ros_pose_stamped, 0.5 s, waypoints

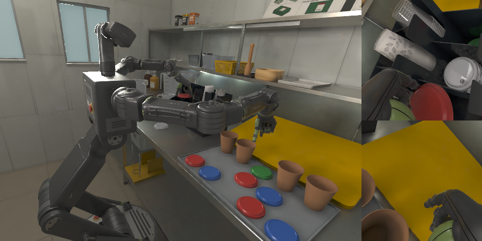R 568 -449 143, -12 -2 -99, 94 31 -12, 72, tips 15 -12 123, 16 106 124, 6 44 74, -10 40 66, -22 39 60. L 569 162 201, 13 12 -98, -75 66 -2, 65, tips 15 8 124, 15 -99 125, 6 -45 67, -10 -41 59, -22 -40 53. Base. Camera -198 -904 512, 54 76 -36, 83 -55 6
right_pose: {position: {x: 0.5684, y: -0.4494, z: 0.1432}, orientation: {x: -0.586, y: -0.808, z: 0.044, w: 0.040}}
right_gripper: {position: 0.0719}
right_thumb: {thumb_x: 0.0151, thumb_y: -0.0122, thumb_z: 0.1227}
right_index: {index_x: 0.0156, index_y: 0.1056, index_z: 0.1235}
right_middle: {middle_x: 0.0062, middle_y: 0.0437, middle_z: 0.0739}
right_ring: {ring_x: -0.0097, ring_y: 0.0400, ring_z: 0.0658}
right_little: {little_x: -0.0217, little_y: 0.0386, little_z: 0.0598}
left_pose: {position: {x: 0.5686, y: 0.1616, z: 0.2015}, orientation: {x: -0.411, y: 0.907, z: 0.030, w: 0.084}}
left_gripper: {position: 0.0653}
left_thumb: {thumb_x: 0.0151, thumb_y: 0.0084, thumb_z: 0.1241}
left_index: {index_x: 0.0151, index_y: -0.0993, index_z: 0.1254}
left_middle: {middle_x: 0.0060, middle_y: -0.0446, middle_z: 0.0668}
left_ring: {ring_x: -0.0096, ring_y: -0.0413, ring_z: 0.0588}
left_little: {little_x: -0.0217, little_y: -0.0404, little_z: 0.0532}
base: {forward: 0.0000, left: 0.0000, turn_left: 0.000}

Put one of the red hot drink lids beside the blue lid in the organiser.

right_pose: {position: {x: 0.5401, y: -0.5151, z: 0.0636}, orientation: {x: -0.519, y: -0.852, z: 0.041, w: -0.064}}
right_gripper: {position: 0.0724}
right_thumb: {thumb_x: 0.0151, thumb_y: -0.0129, thumb_z: 0.1224}
right_index: {index_x: 0.0156, index_y: 0.1049, index_z: 0.1234}
right_middle: {middle_x: 0.0062, middle_y: 0.0437, middle_z: 0.0740}
right_ring: {ring_x: -0.0098, ring_y: 0.0403, ring_z: 0.0651}
right_little: {little_x: -0.0212, little_y: 0.0394, little_z: 0.0589}
left_pose: {position: {x: 0.5687, y: 0.1615, z: 0.2018}, orientation: {x: -0.412, y: 0.907, z: 0.029, w: 0.085}}
left_gripper: {position: 0.0504}
left_thumb: {thumb_x: 0.0153, thumb_y: 0.0039, thumb_z: 0.1252}
left_index: {index_x: 0.0151, index_y: -0.0946, index_z: 0.1265}
left_middle: {middle_x: 0.0060, middle_y: -0.0441, middle_z: 0.0672}
left_ring: {ring_x: -0.0097, ring_y: -0.0409, ring_z: 0.0592}
left_little: {little_x: -0.0215, little_y: -0.0404, little_z: 0.0531}
base: {forward: -0.0003, left: 0.0003, turn_left: 0.000}
